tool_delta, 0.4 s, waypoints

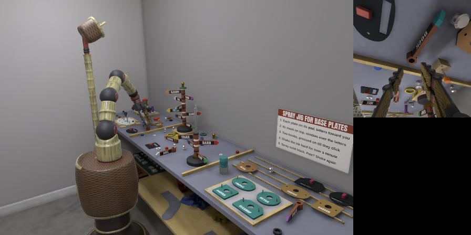R -286 681 2210, 41 87 -27, 56 0 83, 46. Base. Camera 761, -1 28 96, 100 5 0

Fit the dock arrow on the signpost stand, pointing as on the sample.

R512500543 B500500500
